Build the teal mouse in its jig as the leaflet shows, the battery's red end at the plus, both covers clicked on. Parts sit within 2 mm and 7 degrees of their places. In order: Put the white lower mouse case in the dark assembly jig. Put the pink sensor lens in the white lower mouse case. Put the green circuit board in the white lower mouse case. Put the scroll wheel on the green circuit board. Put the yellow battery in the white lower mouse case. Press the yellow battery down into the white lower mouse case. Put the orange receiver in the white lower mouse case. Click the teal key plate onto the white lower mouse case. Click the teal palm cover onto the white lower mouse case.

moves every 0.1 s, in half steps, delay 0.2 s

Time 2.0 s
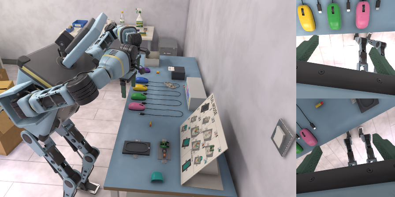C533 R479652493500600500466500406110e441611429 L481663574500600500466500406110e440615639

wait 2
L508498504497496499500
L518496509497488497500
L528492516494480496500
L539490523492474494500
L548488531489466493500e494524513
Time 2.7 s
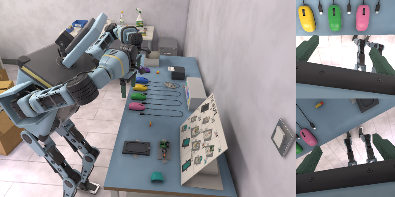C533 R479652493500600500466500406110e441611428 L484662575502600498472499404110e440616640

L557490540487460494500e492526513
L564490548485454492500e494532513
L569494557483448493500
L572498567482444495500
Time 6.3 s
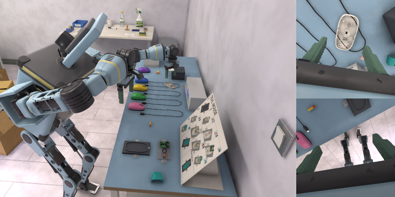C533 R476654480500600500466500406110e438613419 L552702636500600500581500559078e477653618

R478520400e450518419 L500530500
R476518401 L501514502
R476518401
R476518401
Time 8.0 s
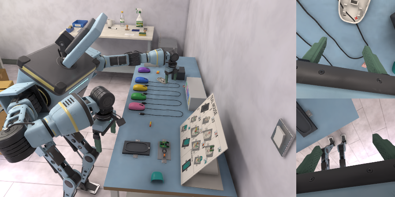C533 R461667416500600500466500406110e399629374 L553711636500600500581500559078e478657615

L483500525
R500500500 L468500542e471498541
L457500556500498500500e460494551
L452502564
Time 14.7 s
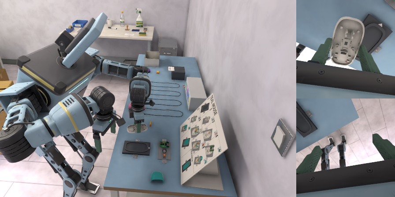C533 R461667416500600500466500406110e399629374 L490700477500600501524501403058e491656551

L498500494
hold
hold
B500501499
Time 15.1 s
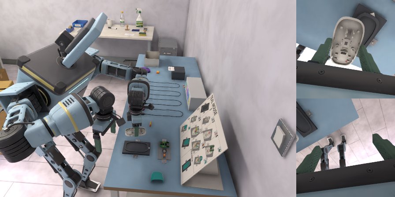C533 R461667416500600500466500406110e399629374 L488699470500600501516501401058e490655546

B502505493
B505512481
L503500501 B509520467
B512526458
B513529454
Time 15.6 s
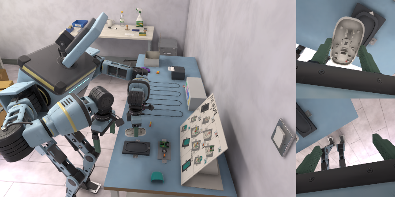C533 R459667415500600500464500407110e398629375 L488699468500600501514501401058e492655545

B513529454
B511525459
B508519470
B504510484
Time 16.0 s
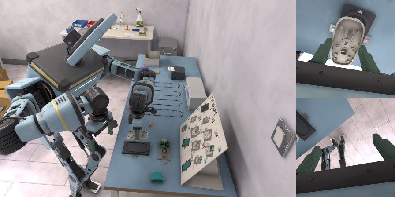C533 R455667414500600500452500412110e388629382 L491699463500600501501501400058e504655538

hold
hold
hold
hold
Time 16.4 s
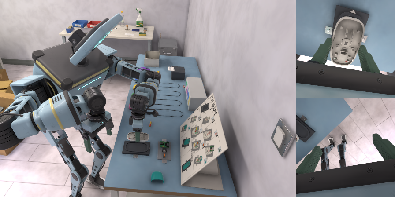C533 R453667414500600500447500415110e384629386 L491699460500600501495501400058e510655534

hold
hold
hold
L497508499
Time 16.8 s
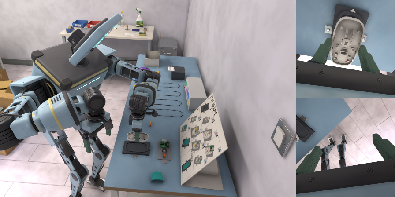C533 R453667414500600500447500415110e384629386 L491699460500600501495501400058e509655535

L497518497
L497534497500502500500
L496544495
L495544497500502500500
L497538499
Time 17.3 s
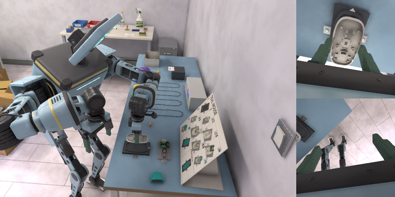C533 R453667414500600500447500415110e384629386 L491703460500600500495500400058e509657534

L500528500
L500520500
L500510500
L500504500
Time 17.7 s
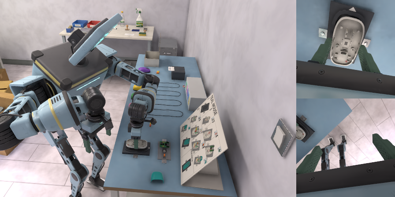C533 R453667414500600500447500415110e384629386 L490711459500600501494500400058e508662534

hold
hold
L501506502
L501512502497500499500
L499514503
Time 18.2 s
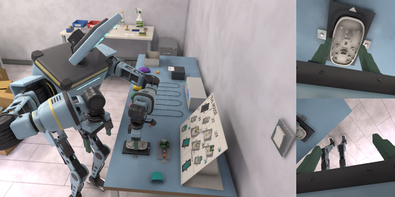C533 R453667414500600500447500415110e384629386 L490713459500600500494500400058e508663534

L499514503
L501514502
L500512500
hold
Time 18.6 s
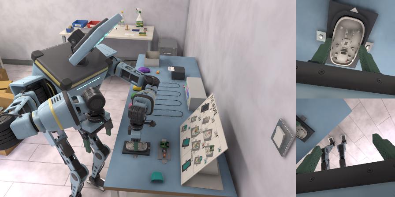C533 R453667414500600500447500415110e384629386 L490716460500600499494499400058e508664535

hold
L500502500500500500512
hold
hold
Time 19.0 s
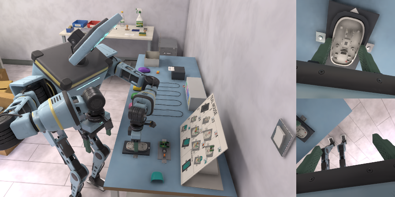C533 R453667414500600500447500415110e384629386 L490717460500600499494499400058e508665535

hold
L500494500
L500482500
L505462509500496500500e509476510
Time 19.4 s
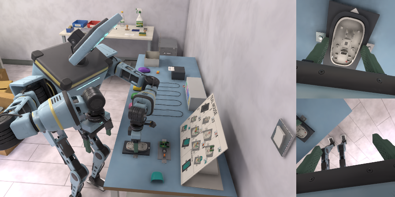C533 R453667414500600500447500415110e384629386 L490717460500600499494499400070e508665536

L511448528500490500500e519470525
L524452555500482500496
L535476581500472500500
L544492597500466500500
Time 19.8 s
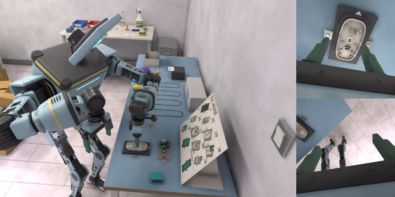C533 R453667414500600500447500415110e384629386 L491710462500600499497499400070e510661538

L546500601501466502500
L544500601501466502495e520498605
L544500601500466500500
L544498601502466499500
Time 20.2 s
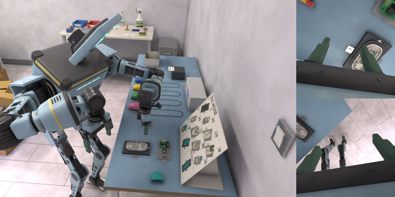C533 R453667414500600500447500415110e384629386 L501707484500600499523499403061e516662557

L544500601502464499500
L543500600500466500495
L545498599500466500500
L544498601501466502500e479482597
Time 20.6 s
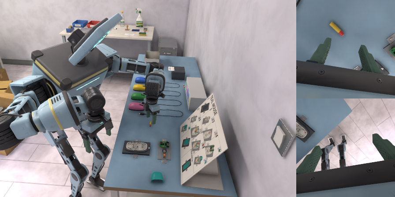C533 R453667414500600500447500415110e384629386 L510706506501600499547499412056e518661580

L544498601500466500500
L546498601502466499495
L543500600502466499500
L544500601500464500500
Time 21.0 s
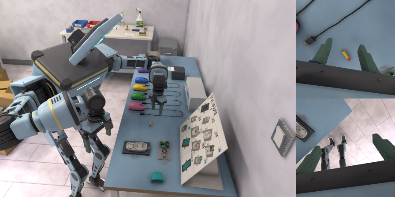C533 R453667414500600500447500415110e384629386 L520706528501600499568498427051e513658603

L544500601500466500500
L546498601500466500495
L544500601502466499500
L544498601502466499500
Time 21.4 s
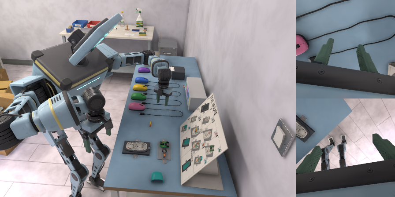C533 R453667414500600500447500415110e384629386 L530706549501600499584499446046e504655621

L543500600500466500500
L543500600500466500496
L544498601500466500500
L544498601502464499497
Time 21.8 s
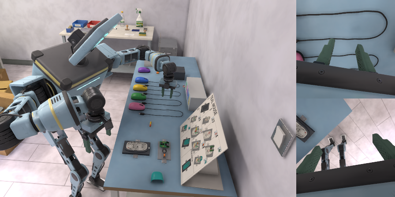C533 R453667414500600500447500415110e384629386 L539706571501600499595499470042e494651633

L544498601502464499500
L543500600500466500500
L543500600499466498500
L543498600501466497495
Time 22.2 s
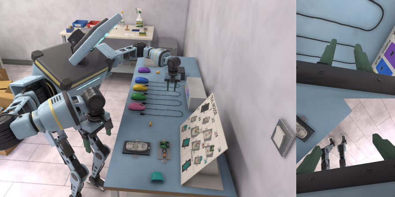C533 R453667414500600500447500415110e384629386 L549706593500600500600500496039e487647639

L543498600502466499500
L547500598500468500500
L552502594500470500500
L557502584502474499495
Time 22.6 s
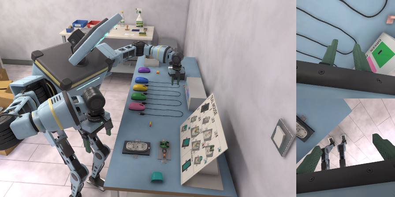C533 R453667414500600500447500415110e384629386 L559705614501600500598499521034e485646641

L560504569502482499500e546516462
L560506556500486500500
L552512544500490500500
L540524533503494501500
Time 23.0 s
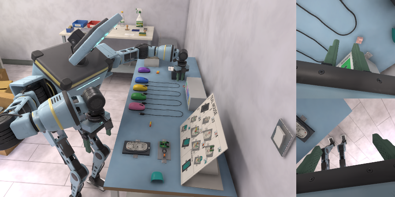C533 R453667414500600500447500415110e384629386 L571706632500600500593500538029e492649635

L533528525502496499500
L521530512
L510528505
L503518501502500499500
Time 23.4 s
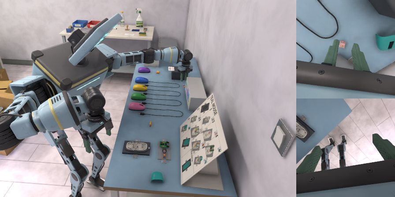C533 R453667414500600500447500415110e384629386 L579711639500600499590500543029e503653622

hold
hold
hold
L501506491500502500500
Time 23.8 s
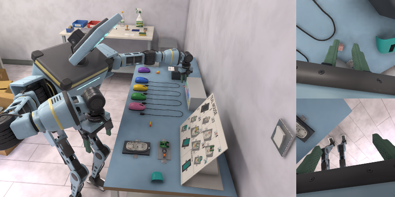C533 R453667414500600500447500415110e384629386 L580714639500600500590500543029e505654619

L501512485500504500500
L500520481500506500500
L499522479500506500500
L499522485500504500500
